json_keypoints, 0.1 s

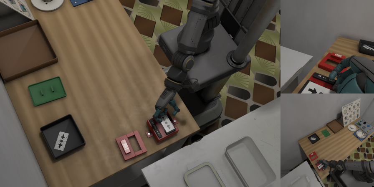R 381 284 62, 1 61 -79, 100 0 2, 28, tips 13 11 90, 13 67 92, 5 36 62. Base. Camera 794 589 1232, -29 -34 -90, -87 48 10
{"arm": {"points": [379.6, 210.7, 156.8, 356.8, 283.7, 61.3, 405.0, 283.8, 62.1], "thumb": [13.2, 11.2, 90.4], "index": [13.5, 67.5, 91.9], "middle": [5.3, 36.4, 62.3]}, "base": [0.0, 0.0, 0.000]}

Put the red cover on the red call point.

{"arm": {"points": [372.1, 199.2, 167.9, 348.5, 271.6, 72.0, 397.1, 271.7, 72.5], "thumb": [13.1, 11.0, 90.3], "index": [13.5, 67.6, 92.0], "middle": [5.3, 36.5, 61.7]}, "base": [0.0, -0.1, 0.000]}
